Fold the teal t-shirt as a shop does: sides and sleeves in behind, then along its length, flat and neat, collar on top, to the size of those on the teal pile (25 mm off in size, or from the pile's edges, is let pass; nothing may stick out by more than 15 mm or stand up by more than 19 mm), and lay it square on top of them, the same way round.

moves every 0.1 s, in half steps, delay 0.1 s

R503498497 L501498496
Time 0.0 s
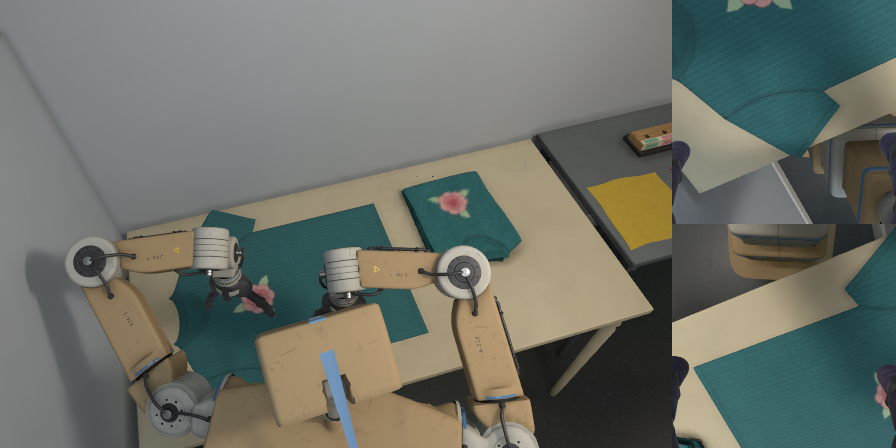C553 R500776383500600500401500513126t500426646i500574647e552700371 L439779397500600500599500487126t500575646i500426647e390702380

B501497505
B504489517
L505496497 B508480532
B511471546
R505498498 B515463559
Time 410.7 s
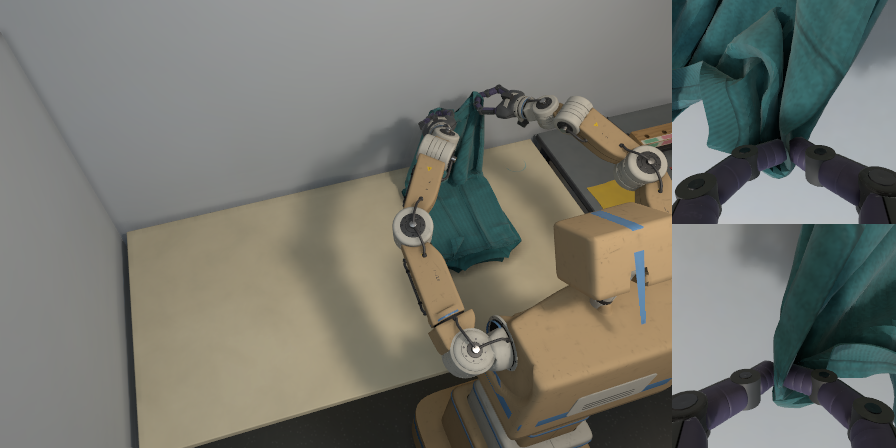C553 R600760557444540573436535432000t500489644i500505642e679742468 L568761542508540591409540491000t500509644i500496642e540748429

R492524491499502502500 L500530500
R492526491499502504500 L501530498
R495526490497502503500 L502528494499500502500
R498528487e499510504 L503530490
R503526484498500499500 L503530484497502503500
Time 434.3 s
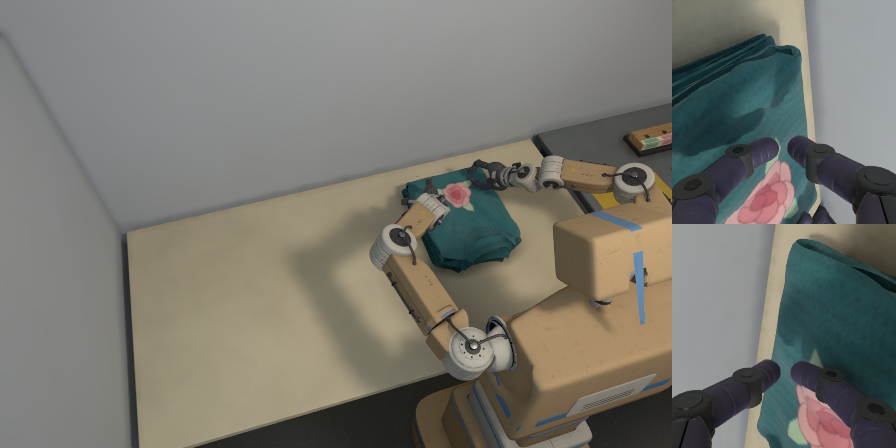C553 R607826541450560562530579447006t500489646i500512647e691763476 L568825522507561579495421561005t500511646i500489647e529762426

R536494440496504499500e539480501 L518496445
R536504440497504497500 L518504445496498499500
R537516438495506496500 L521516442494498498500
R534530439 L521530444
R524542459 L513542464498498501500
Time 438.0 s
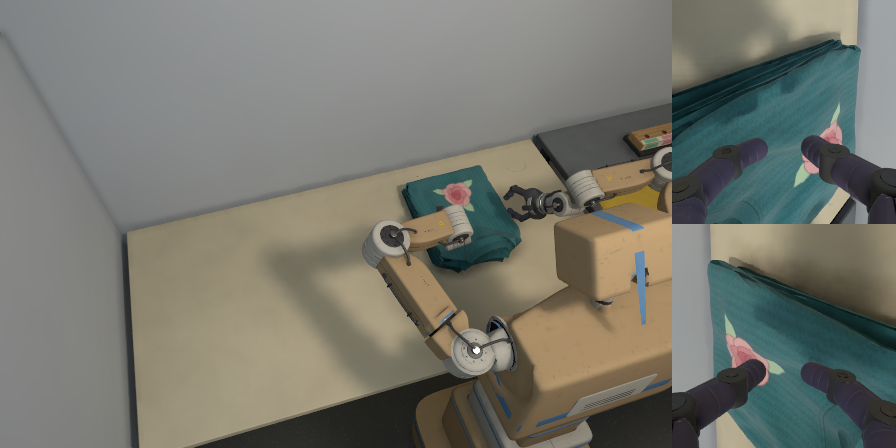C553 R628819507465573558532568434027t500477646i500521647e703746473 L570819488499573568491432573026t500522646i500479647e525747420

R537468482491504487500t500487500i500514500 L480468467486496506500t500513500i500486500
R535470481491504489500t500496500i500506500e506464485 L480468467486496504500t500504500i500495500
R534472483490504491500t500486500i500515500 L480472469489498503500t500514500i500485500e496466478
R532474482490502493500t500496500i500505500e519472485 L479474471487500500500t500504500i500496500e493464473
R530478484489500495500t500485500i500515500e522478488 L481478473487500500500t500514500i500486500e490474476
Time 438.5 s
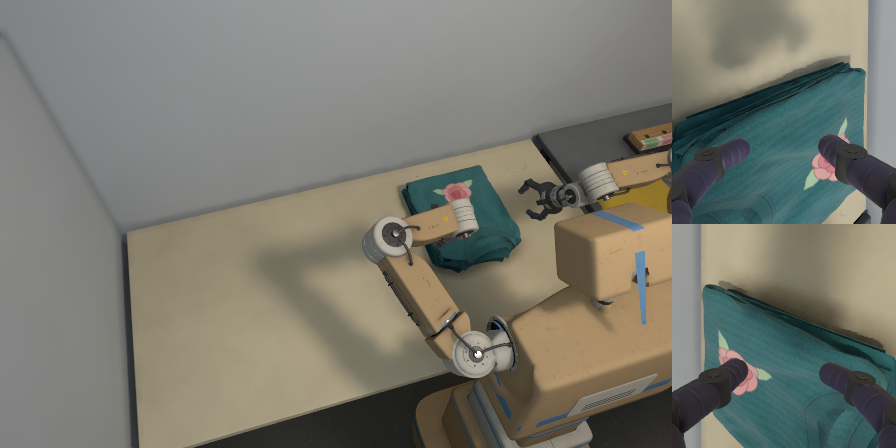C553 R638811502474581553535559428057t500463646i500536647e707737469 L564812480494580559491440580055t500536646i500464647e524737414

R529480486491500495500t500495500i500505500e522484490 L483480474490500499500t500504500i500495500
R527484485493500496500t500485500i500515500e520486489 L484484477490500499500t500515499i500485499
R525486486493500496500t500494500i500506500e516486488 L488486478492500500500t500505499i500494499
R522488490493500496500t500485500i500516500 L489486480492500500500t500515500i500484500
R517490490495500496500t500486500i500518499 L490490485t500517501i500481500
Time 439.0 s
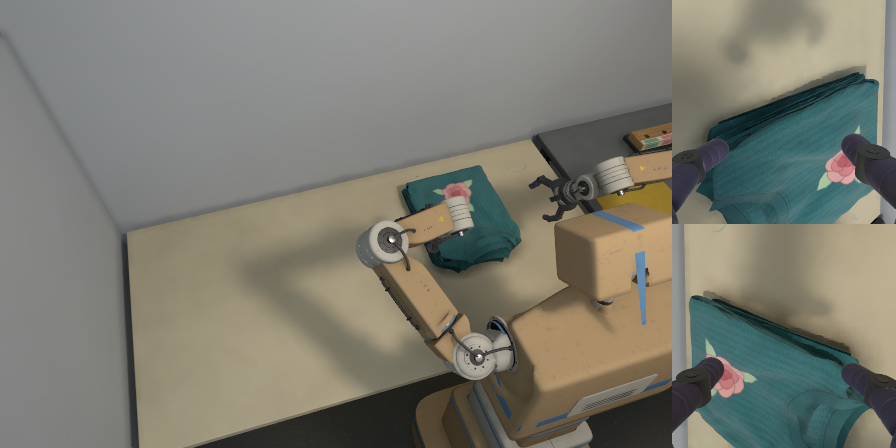C553 R645807499477585547538552423086t500448646i500550647e713733466 L560807473495585552491448585082t500550646i500451647e521734409

Rt500487500 L494494492t500515500
R503496497498500499500t500491499i500508499 L499496496498500499500t500510499
hold
Lt500502500
Rt500501500
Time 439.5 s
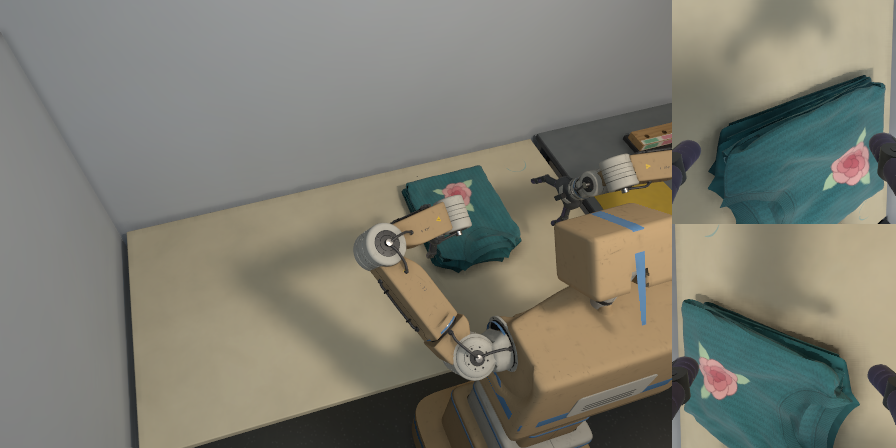C553 R647807498478587545538550422119t500431646i500567647e714733465 L558807472495587550491450586119t500568646i500433647e520734408

Rt500501500
hold
hold
hold
hold
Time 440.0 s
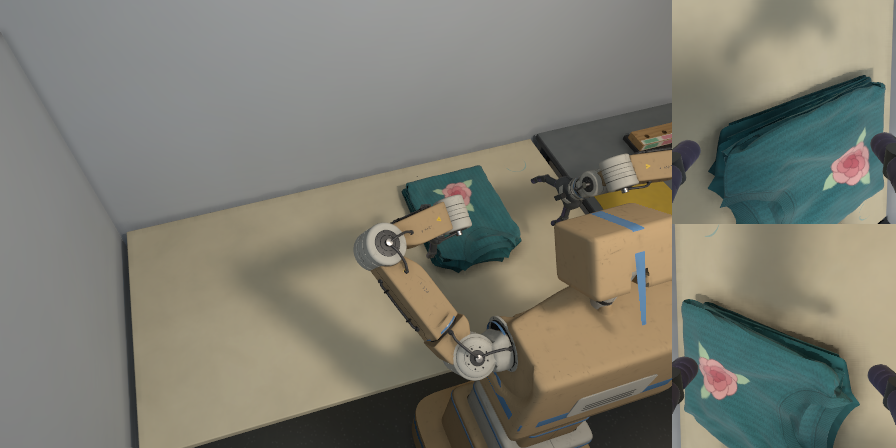C553 R647807498478587545538550422118t500432646i500567647e714733465 L558807472495587550491450586119t500568646i500433647e520734408

hold
hold
hold
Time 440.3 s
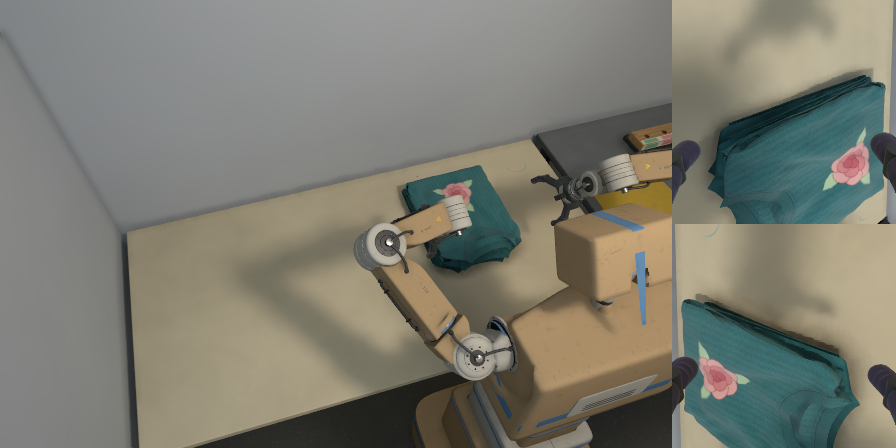C553 R647807498478587545538550422118t500432646i500567647e714733465 L558807472495587550491450586119t500568646i500433647e520734408

hold
hold
hold
hold
hold
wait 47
done
